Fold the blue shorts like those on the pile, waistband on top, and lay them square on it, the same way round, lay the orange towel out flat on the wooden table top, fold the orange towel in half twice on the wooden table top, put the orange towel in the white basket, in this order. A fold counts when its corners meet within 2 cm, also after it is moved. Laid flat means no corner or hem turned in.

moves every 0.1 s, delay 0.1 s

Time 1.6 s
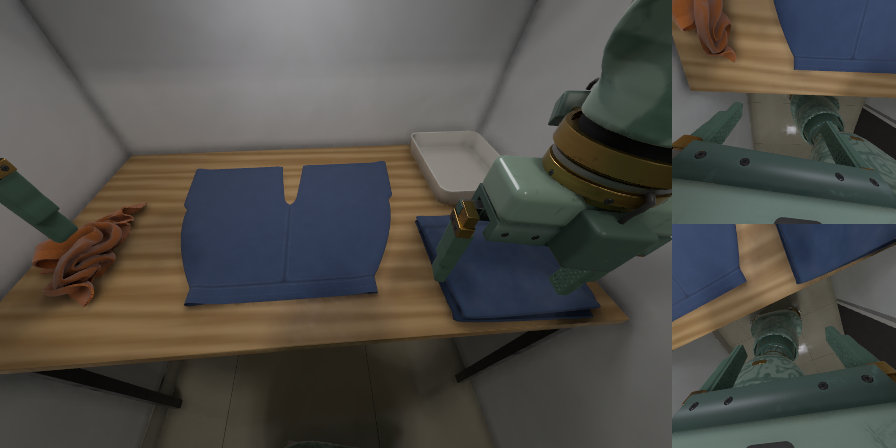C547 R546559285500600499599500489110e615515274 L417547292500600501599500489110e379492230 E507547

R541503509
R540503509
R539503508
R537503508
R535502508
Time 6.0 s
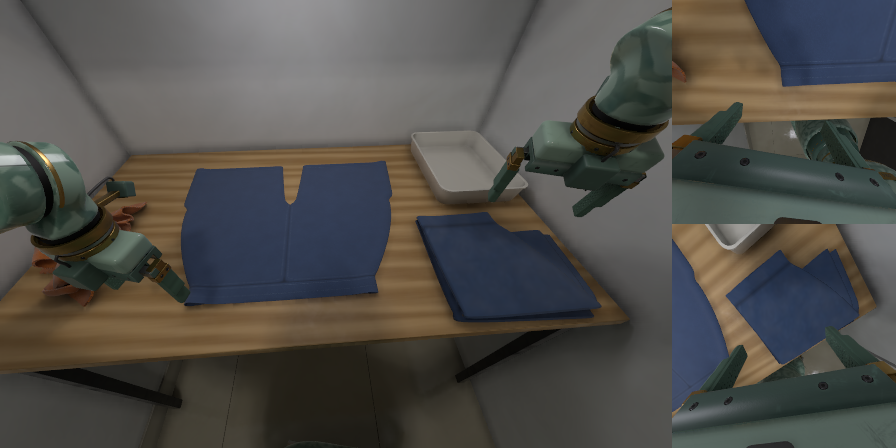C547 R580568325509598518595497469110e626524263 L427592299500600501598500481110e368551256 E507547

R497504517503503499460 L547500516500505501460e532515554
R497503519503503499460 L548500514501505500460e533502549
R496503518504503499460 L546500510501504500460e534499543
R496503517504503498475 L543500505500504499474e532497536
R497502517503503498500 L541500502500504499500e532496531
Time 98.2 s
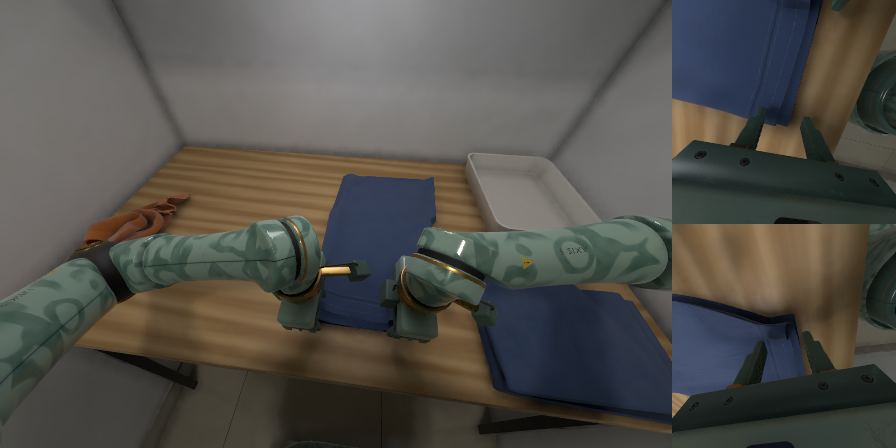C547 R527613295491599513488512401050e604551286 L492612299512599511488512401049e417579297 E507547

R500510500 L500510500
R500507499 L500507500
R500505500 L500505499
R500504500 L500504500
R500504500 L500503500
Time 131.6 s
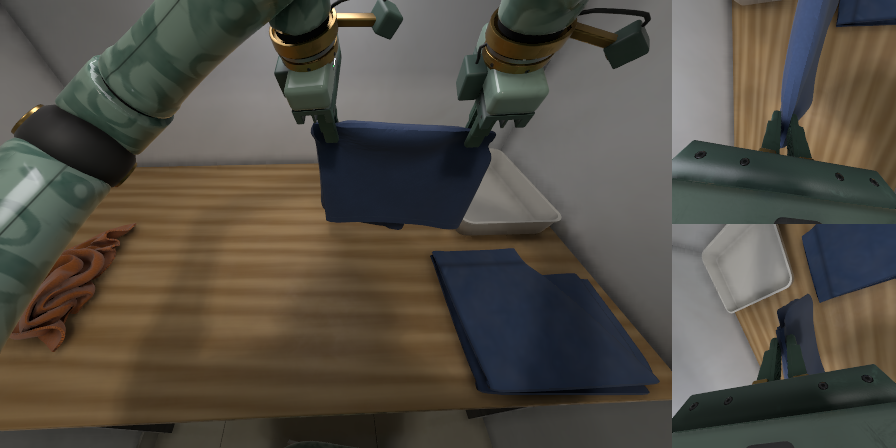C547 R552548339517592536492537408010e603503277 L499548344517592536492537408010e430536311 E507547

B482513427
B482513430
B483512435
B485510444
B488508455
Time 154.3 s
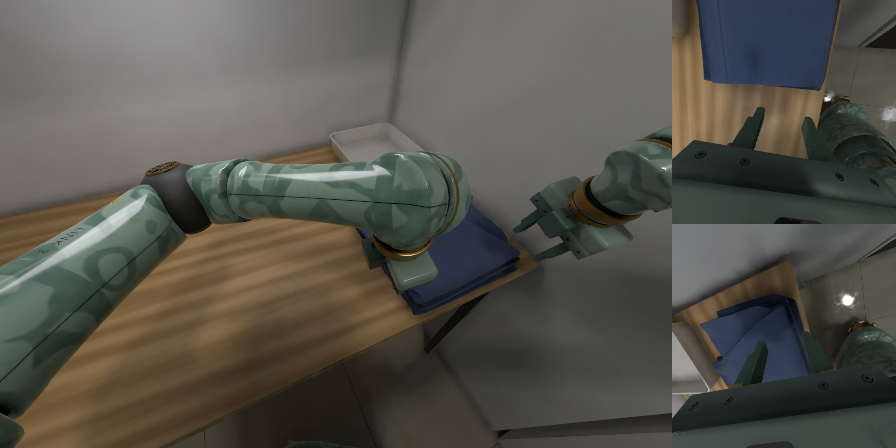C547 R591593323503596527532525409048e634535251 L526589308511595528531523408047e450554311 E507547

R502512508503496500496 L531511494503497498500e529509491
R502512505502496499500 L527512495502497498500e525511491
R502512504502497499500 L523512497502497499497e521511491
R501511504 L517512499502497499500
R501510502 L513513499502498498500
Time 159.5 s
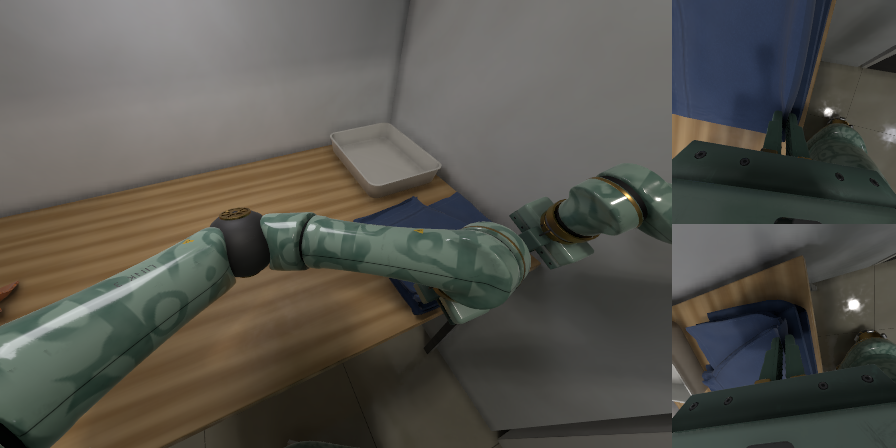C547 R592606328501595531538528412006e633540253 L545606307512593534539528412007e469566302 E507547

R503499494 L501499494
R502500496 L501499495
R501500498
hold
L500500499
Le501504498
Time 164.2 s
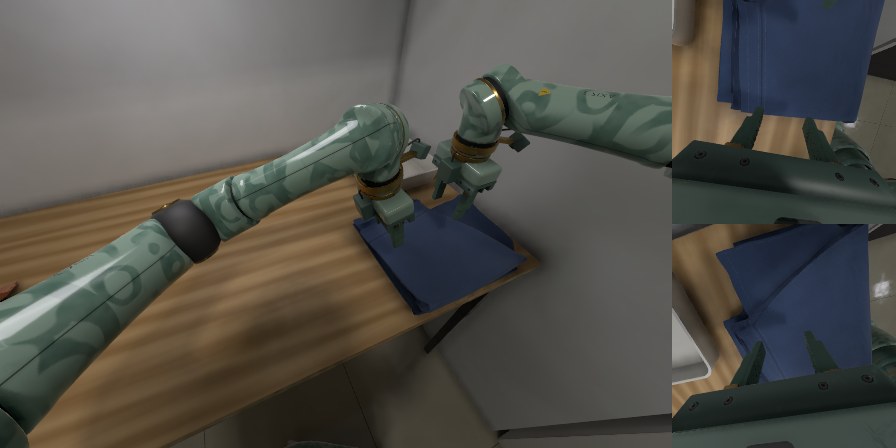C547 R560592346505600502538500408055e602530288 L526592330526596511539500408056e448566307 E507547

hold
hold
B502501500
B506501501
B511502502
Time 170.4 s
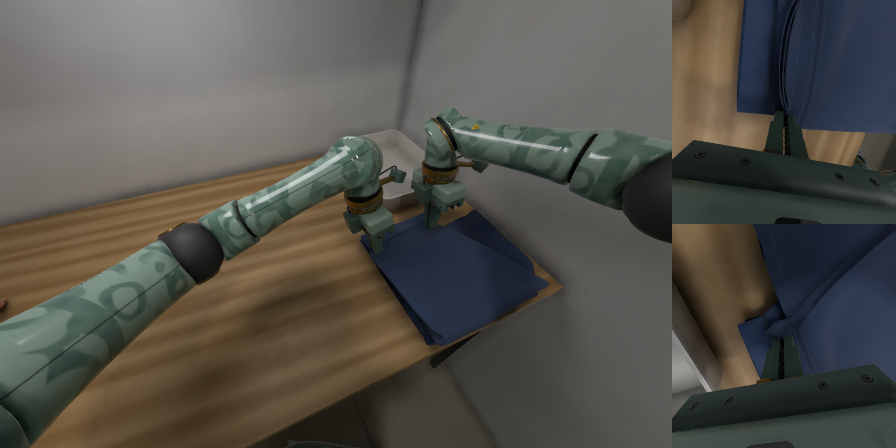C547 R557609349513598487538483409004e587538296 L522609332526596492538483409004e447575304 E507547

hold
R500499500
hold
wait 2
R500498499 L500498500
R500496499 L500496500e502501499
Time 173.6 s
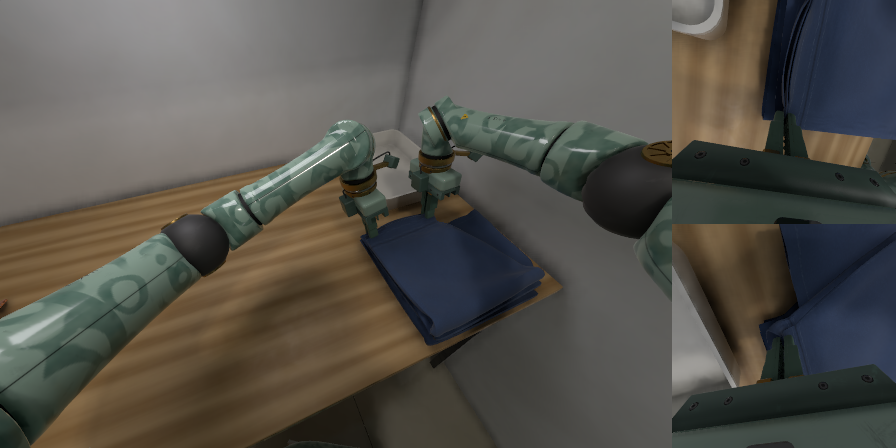C547 R556608356513598487538483409004e578539298 L520608342526596492538482409004e449572305 E507547

L500499500
hold
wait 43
R499499501 L499499501
R498499503 L498499503
R498500504 L498500505
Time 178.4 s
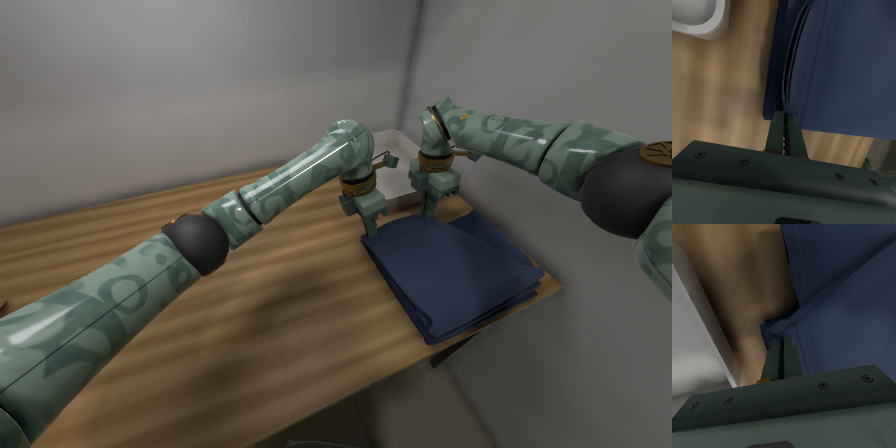C547 R556608356513598487538483409004e577539298 L520607342526596492538482409004e449572305 E507547

R499501504 L499501505
R500502503 L499502503
R500503502500500500510 L499502502501500500510
R499502503501500500508 L498502503501500500508
R498500505502500501518 L498500504502500501508
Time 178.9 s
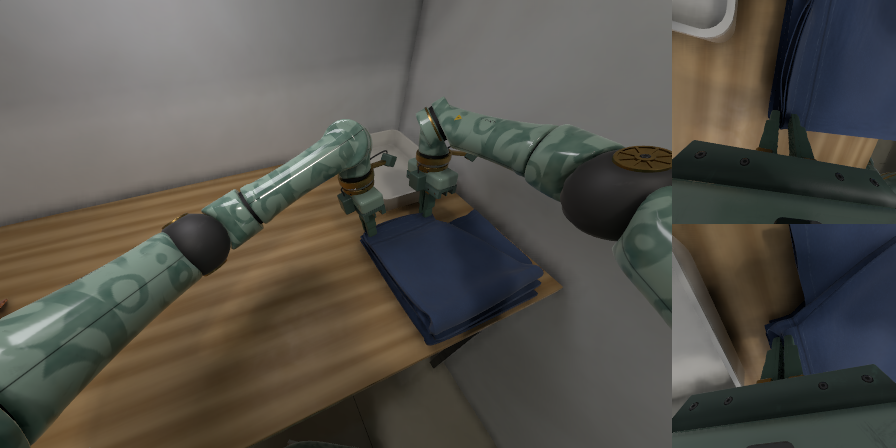C547 R556609358513598487538483409013e573541299 L519609345526596493538483409013e450571305 E507547

R498498505503500501500 L498499505503500501500
R497498505503500501512 L498498505503500501511
R497498506504500501500 L497499506503500501500
R496499507504500501504 L497499507504500501504
R497499508503500501500 L497499508504500502500
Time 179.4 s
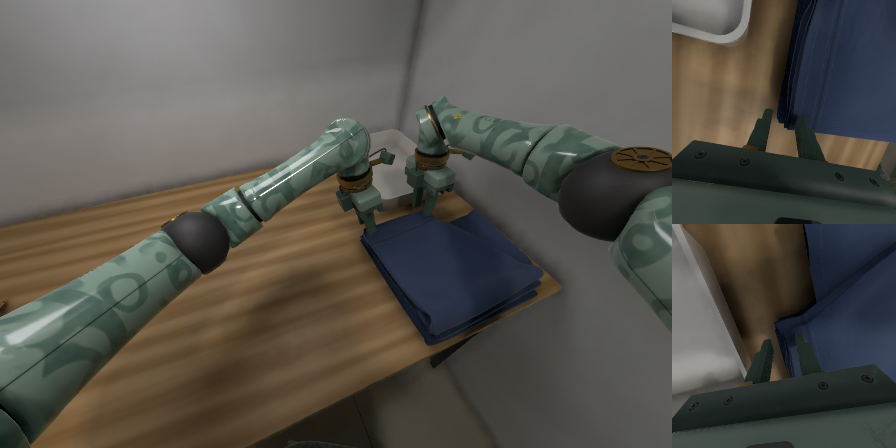C547 R554609362511599492538489408036e573541299 L518608348524597497538488408036e450571305 E507547

R497498508503500502500 L497498508503500502500
R497496506503500502500 L497496506503500501500
R498493505503500501500 L498492504
R499488503 L498488502502500500500
R500484500501500500503 L499484500502500501500
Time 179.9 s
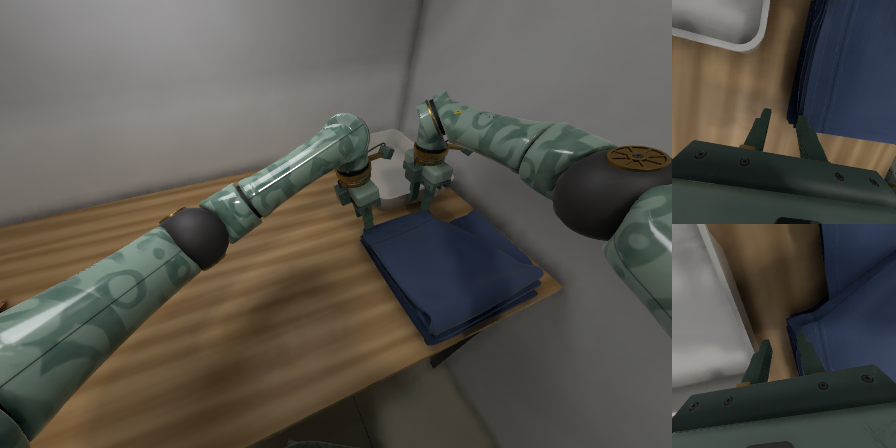C547 R553607365509600497539494408036e571541299 L516606351522598502538493408036e449569306 E507547

R500483497501501500500 L498482496
R501484496501501501500 L496481493501501501504
R501483495502501501500 L494480491501501502500e494494503
R502482493502501501503 L493479490501501502500
R503481491 L491478489501502502500
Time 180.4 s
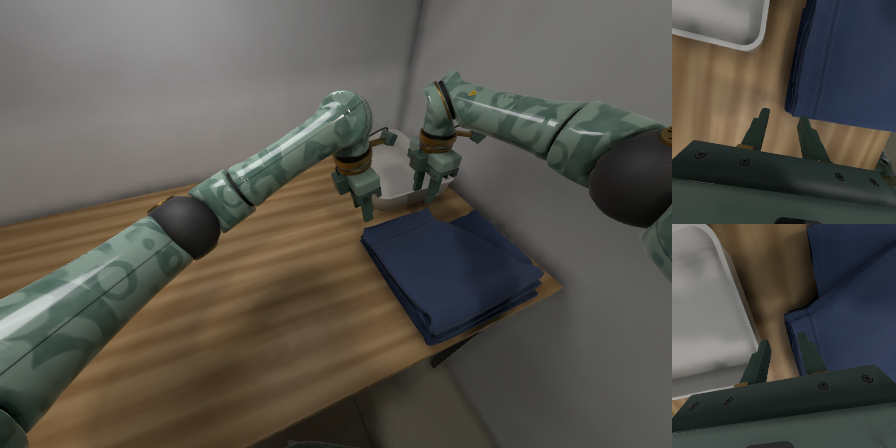C547 R553598364508600500537497407042e577535298 L515596349520598505537497407040e447565308 E507547

R503481490501501500500 L488480487501502503505
R503481490502502500500 L486482487501502502500
R504481489502502501505 L485484487501502502500
R505482487502501501500 L483485486501503501500
R505483486502502500500 L481487486501503501505
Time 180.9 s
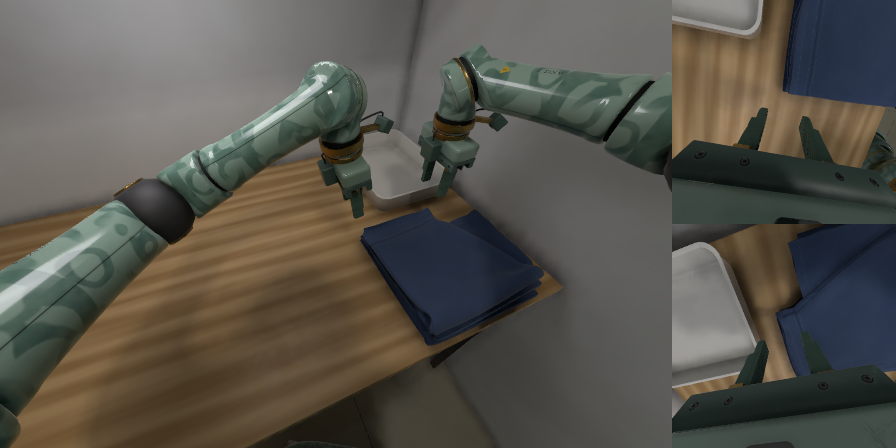C547 R555588359507600503535501406047e587528295 L508586342516598507534501406045e439559310 E507547

R505484485502502500500 L478488486501503501500
R506485484502502500505 L477488486501503501500
R507487483501502499500e518495489 L477490486501503501500
R507487483501502499500 L476492486501502501503
R506489483502502500500 L475494487501502500500e475499494
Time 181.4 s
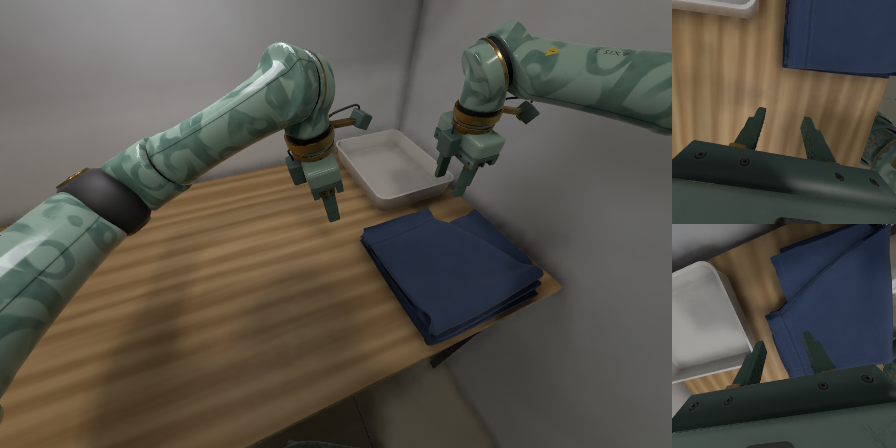C547 R559580351508599507532504405052e597523289 L496580335516598510529505404053e426555309 E507547

R506490484502502500503 L475496488501503500500e475501493
R506492485 L478497489501502501500e478499494
R505494487501501500500 L480498491501501501500e481498494
R503497492 L488499494500501501500
R501498497 L496500498499501500503
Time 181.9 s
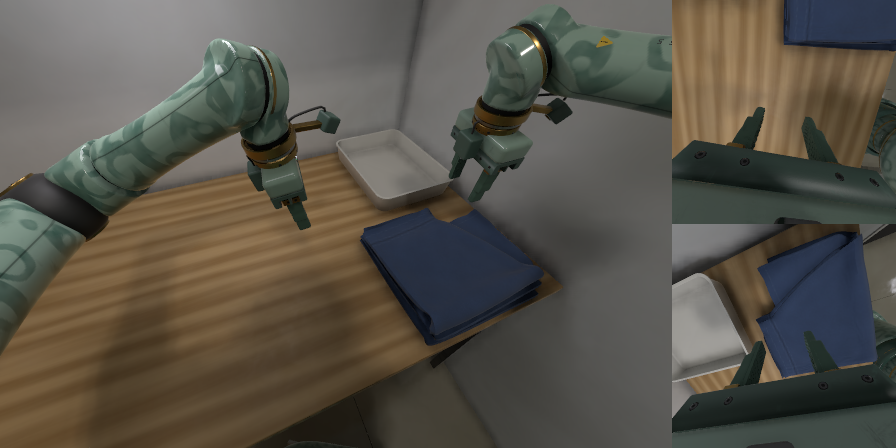C547 R562576343508599510529508405055e606520283 L484578329515598512526507404053e413554306 E507547

L500500500
L500500500500500500500
L500499499
hold
hold
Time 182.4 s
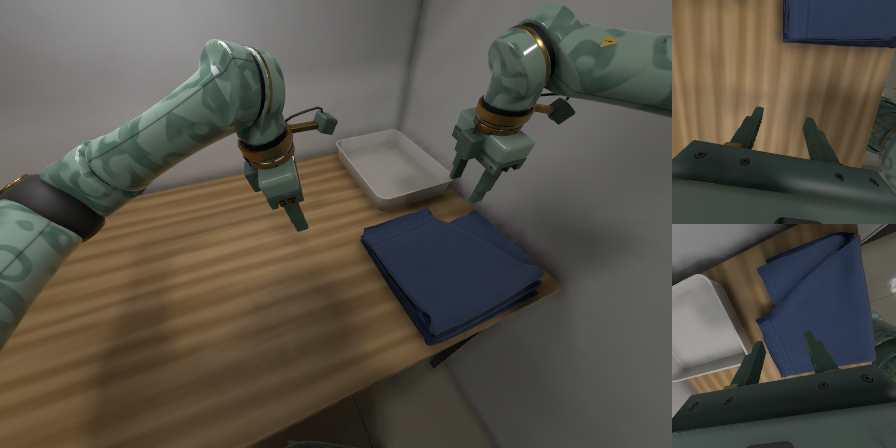C547 R562575343508599510529507405055e606520283 L484578329516598511525507403056e412554305 E507547

hold
B500500502
B500500510
B500500521
B500500532
B500500541
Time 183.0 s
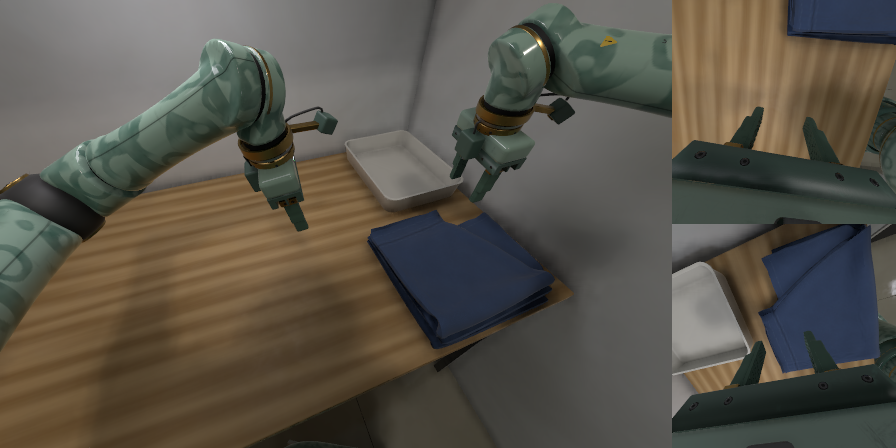C547 R562575343508599510529507405055e606520283 L484578329515598511525507403056e412554305 E507547

B500500550
B500500558
B500499566
B500499571
B500500575
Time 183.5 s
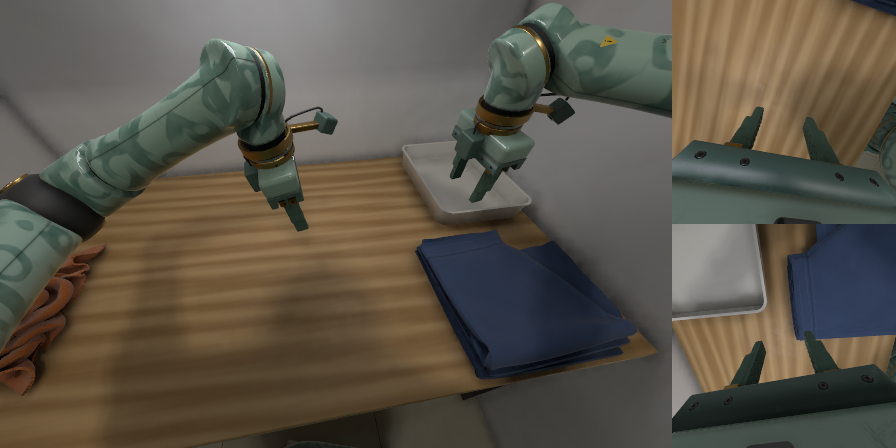C547 R562575343508599510529507405055e608520280 L484578329516598511525507403056e415554307 E507547

B500500578
B500500578
B500500579
B500500576
B500499572
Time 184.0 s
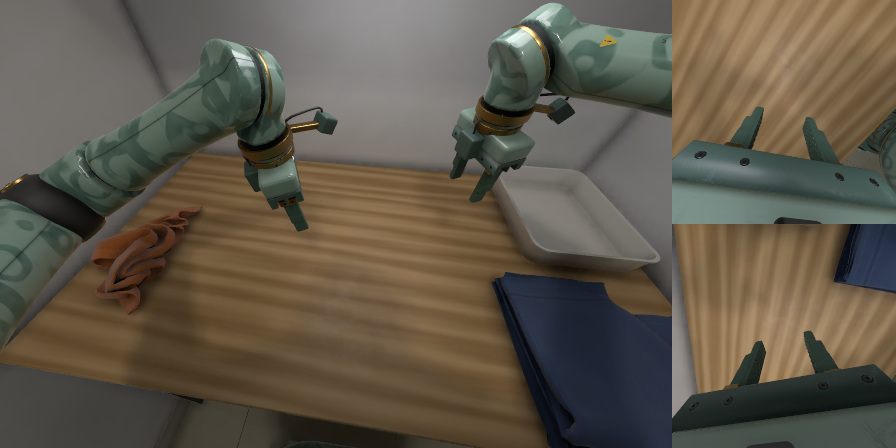C547 R562575343508599510529507405055e608520280 L484578329516598511525507403056e415554308 E507547

B500499566
B500500561
B500500553
B500500544
B500500534
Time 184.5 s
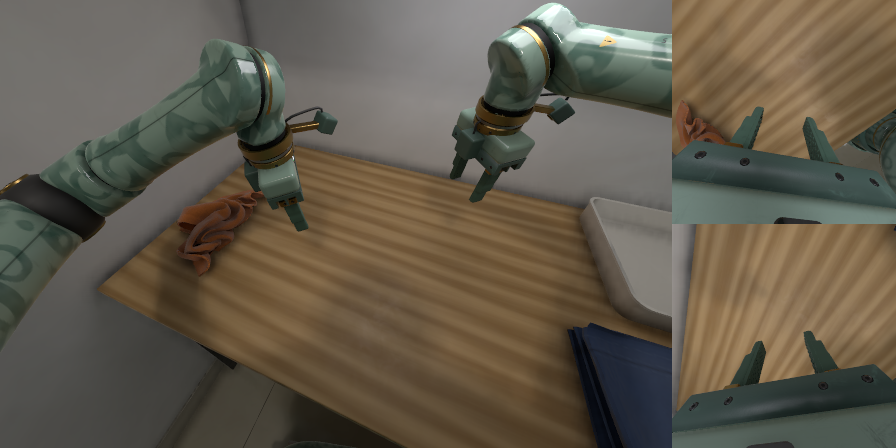C547 R562575343508599510529507405055e608520281 L484578329516598511525507403056e414554307 E507547

B500500524
B500500513
hold
hold
hold
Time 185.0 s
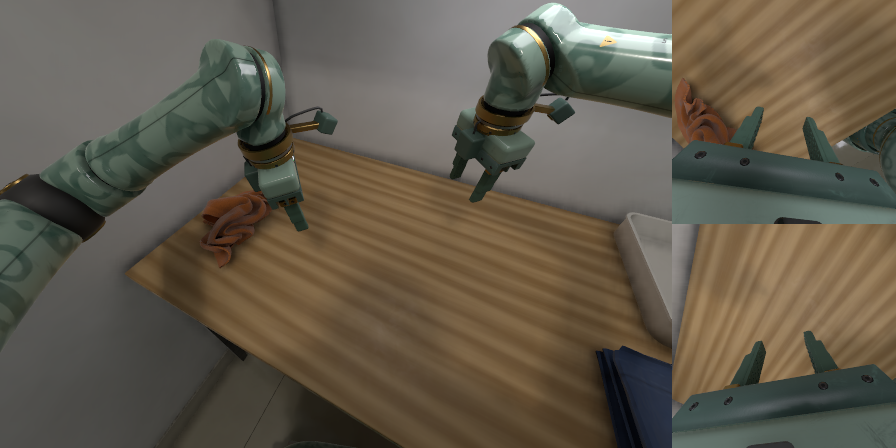C547 R562575343508599510529507405055e606520283 L484578329516598511525507403056e412554305 E507547

hold
hold
E507498
E528493
E554487
E571484
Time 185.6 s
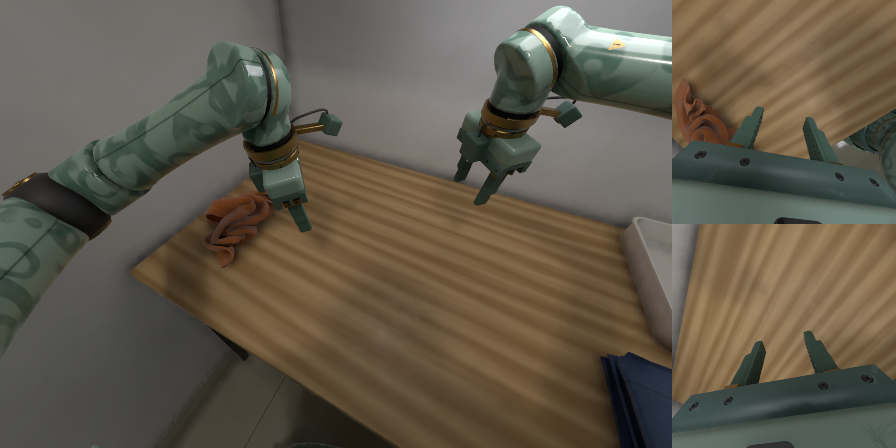C547 R564576342508599510527507404055e607520281 L485578329516598511524507403056e413554307 E508547

E566485
hold
hold
hold
hold
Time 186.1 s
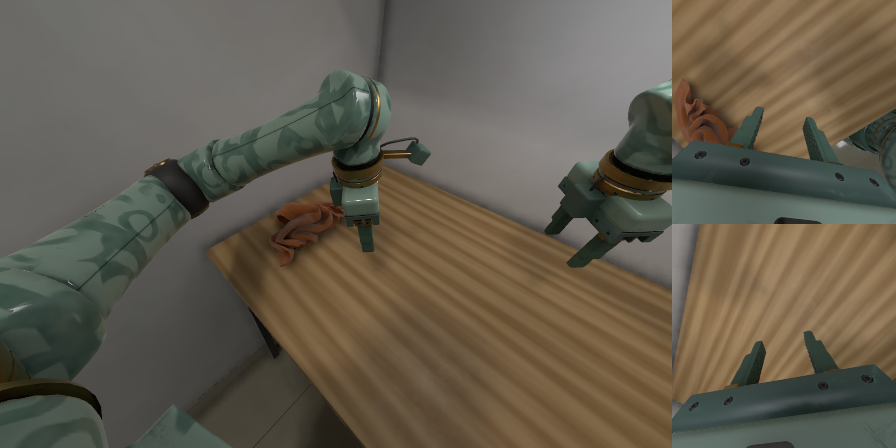C543 R594577317510599507497507400055e617522247 L515579329518598506493507400056e440556329 E525543

hold
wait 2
B499499500
B492493500
B483486501
B478482501
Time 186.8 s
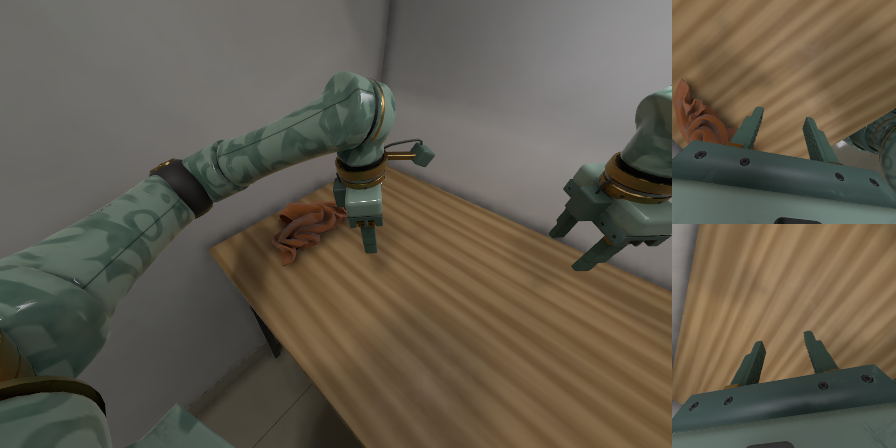C543 R595577317511599507497507400055e617522245 L516580329518598505493507400056e441555328 E526543

B481484500
B490492500
hold
hold
hold
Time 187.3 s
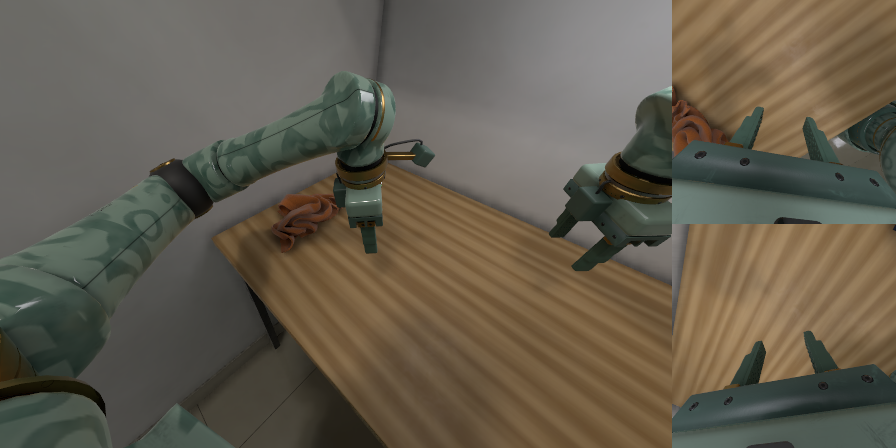C543 R595577317510599507497508400055e617522246 L516579329518598506493507401056e440556329 E526543

hold
hold
hold
L496500500500497500500
L493501499500494499497
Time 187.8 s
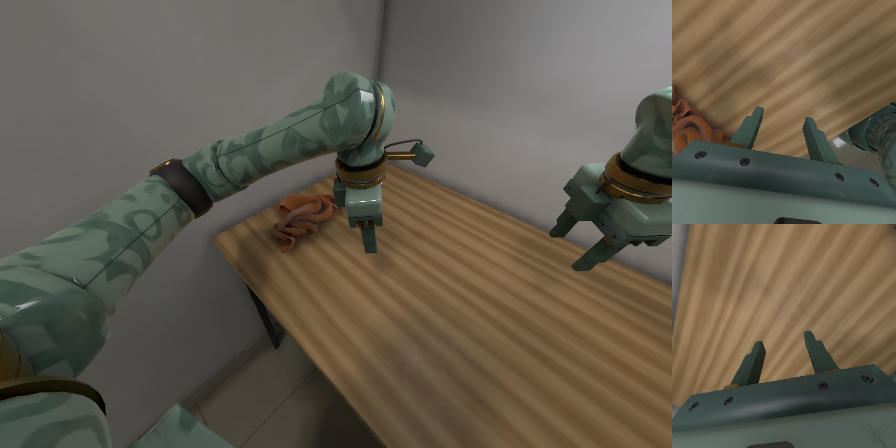C543 R595577317511599507497507400055e617522246 L516579329518598505493507400056e441556329 E526543

L491502500500492499500
L489502501499492499500
L488503500499491498500
L487503500500489498500
L487503501500488499500
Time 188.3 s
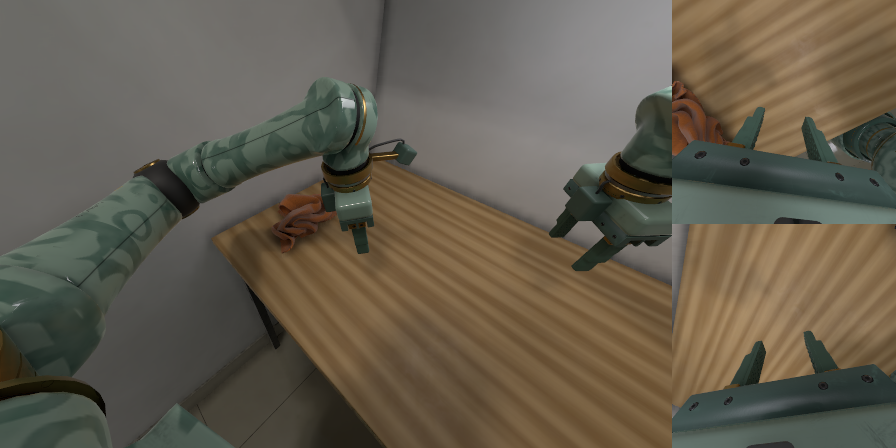C543 R595577317510599507497507400055e617522246 L511581329520598508507506400053e434556328 E526543

L486504501499487499497
L485505500499486498500
L484505501499486498500
L483506502499486498500e482505494
L483507502499485498500
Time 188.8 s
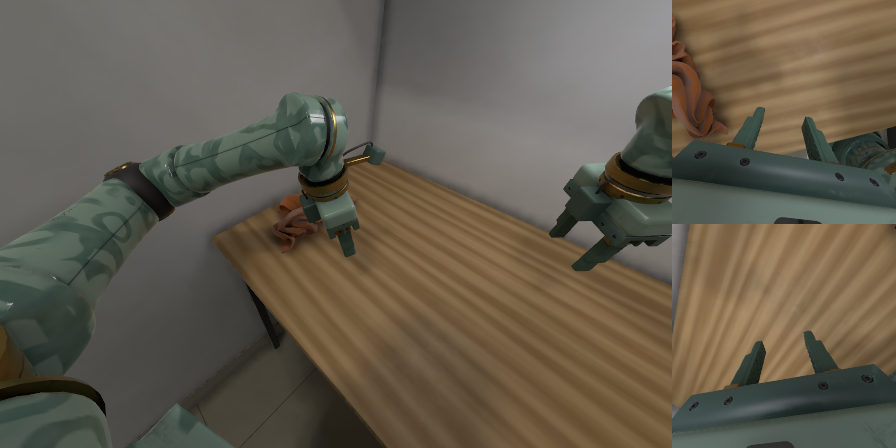C543 R595577317510599507497507400055e617522246 L503583330520597512532505406053e425556327 E526543

L484507502499484498500
L484506502500484498497
L484507503500483498500
L484508503499483497500
L484508504500483497500
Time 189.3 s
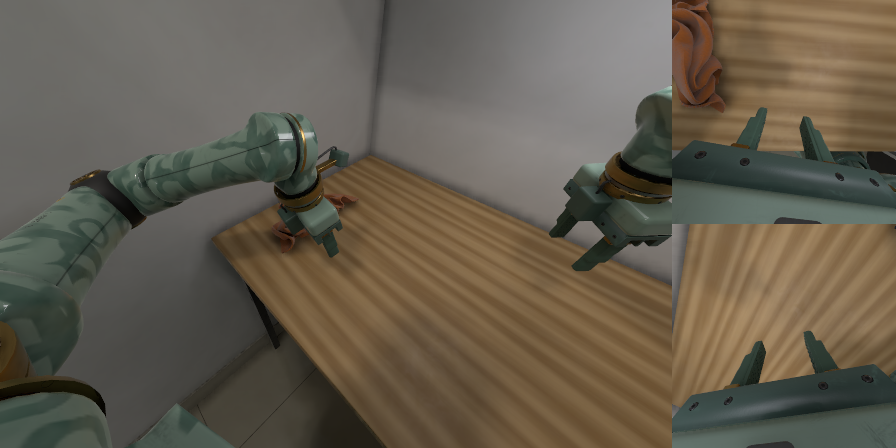C543 R595577317510599507497507400055e617522246 L494587331520596517560502420047e415557323 E526543

L484508505502484498500
L484508505503484498500
L485508505504484498496
L485509505504484498500
L485509505504484499500
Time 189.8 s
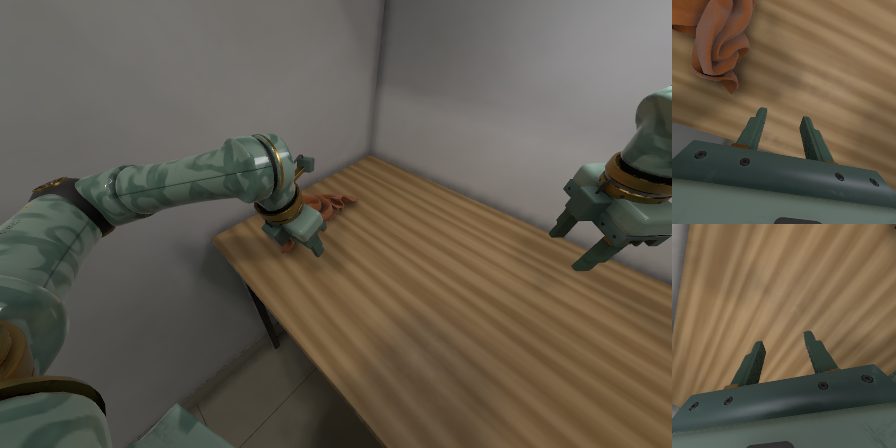C543 R595577317510599507497507400055e617522246 L486592334518595527582501442044e406557318 E526543

L486510505504484499500
L487510505504485498500
L487509505504486498500
L487509505504486498497
L489509505504487499500
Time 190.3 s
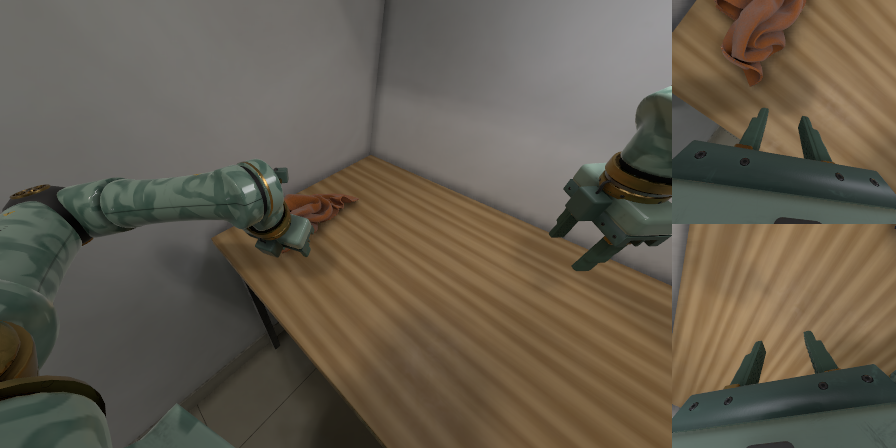C543 R595577317510599507497507400055e617522246 L478598337511592539595502469043e400558314 E526543

L489509504504487499500
L490508504503488499500
L491508504503489499500
L492507504503490499500
L493506503503491499500
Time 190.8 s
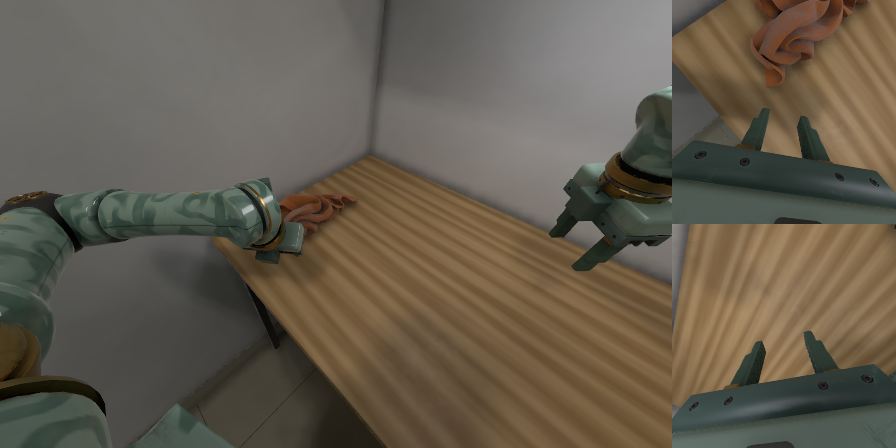C543 R595577317510599507497507400055e617522246 L472602339503589546600501490040e399560312 E526543

L493506502502492499500
L495505502502494499500
L497502501
L499500500500499500500
hold
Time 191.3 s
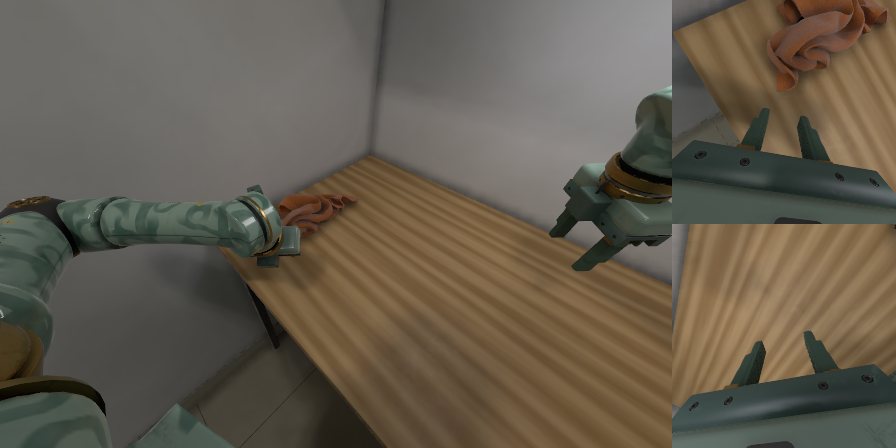C543 R595577317511599507497507400055e617522246 L469606341498586550600500505040e398561311 E526543

hold
L499500501499498499500
L498500503498496497500
L497501505497495496500
L496502505496494495497
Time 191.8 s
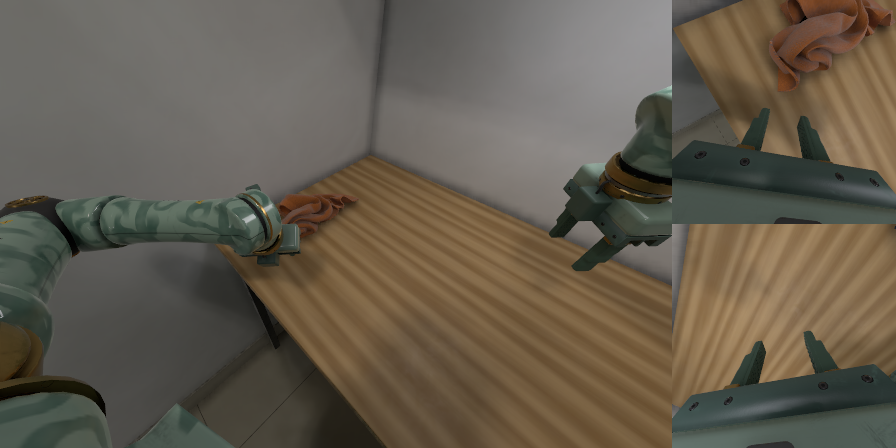C543 R595577317510599507497507400055e617522246 L469606341498587548600498508040e398560311 E526543

L496503506495493495500
L496504507495492494500
L496506507495492494500
L496506507495492493500
L496507508494491493500
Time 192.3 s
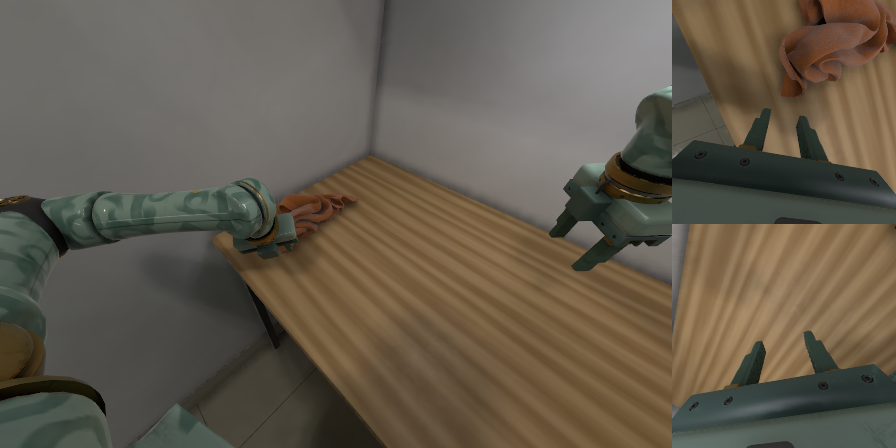C543 R595577317510599507497507400055e617522246 L466608345501591540597489522037e395559309 E526543

L497509508494491493500
L497509508495492494500
L498509508495493494500
L499509507497495496500
L499510507499497498500
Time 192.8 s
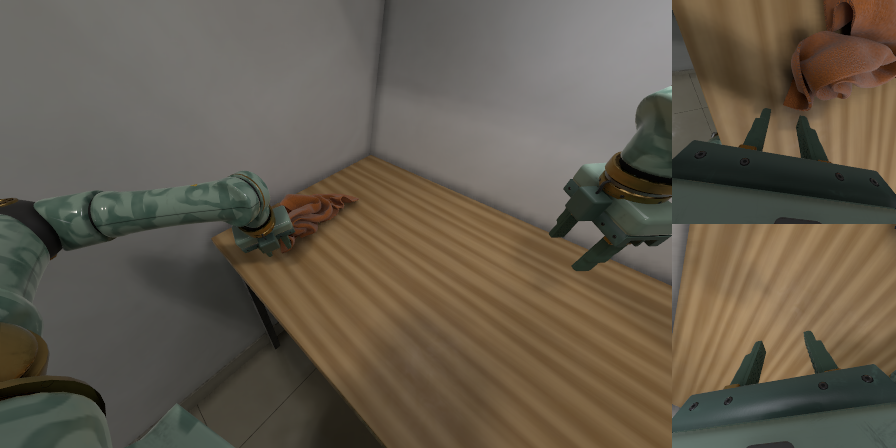C543 R595577317510599507497507400055e617522246 L465613350507595531590480539037e393559307 E526543

L500509507
L501508506
L501505503
hold
hold
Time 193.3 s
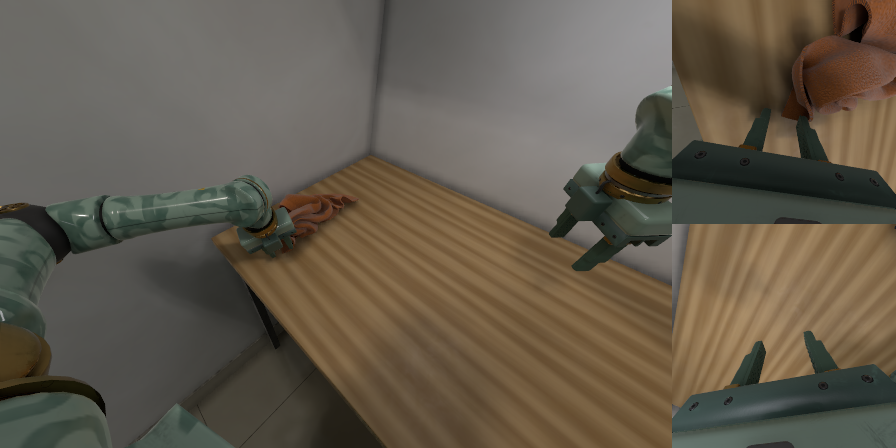C543 R595577317511599507497507400055e617522246 L465618353508595531589479542037e394561308 E526543

L500503501
L501507502500500500495
L502505502
L502502501500500500495
L503502502
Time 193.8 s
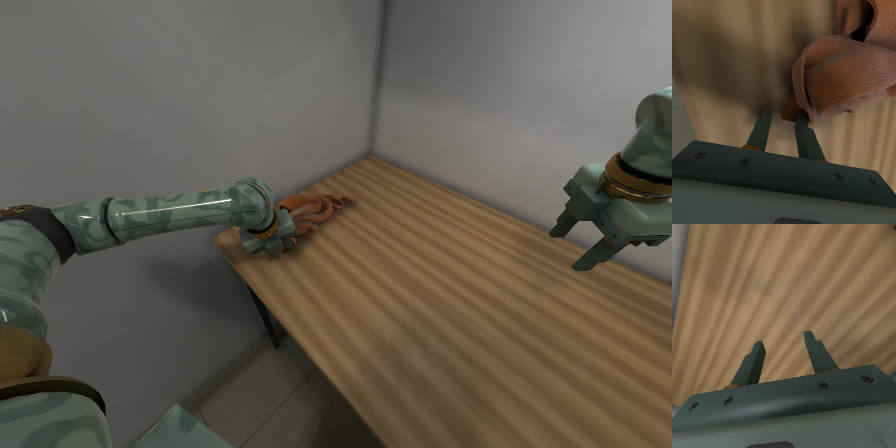C543 R595577317511599507497508400055e617522246 L465620354508595530589479542028e395562308 E526543

L503502502500500500496
L503502502
L503501502501500499496
L503502502
L503502501500500499495
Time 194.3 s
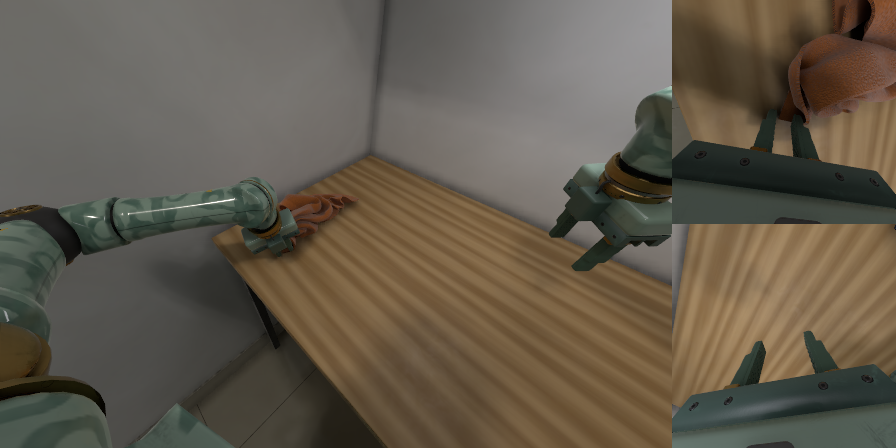C543 R595577317511599507497507400055e617522246 L466620354508595530589480542021e396563309 E526543

L503502501
L503502502500501499493
L504502502
L503501502501500500497
hold
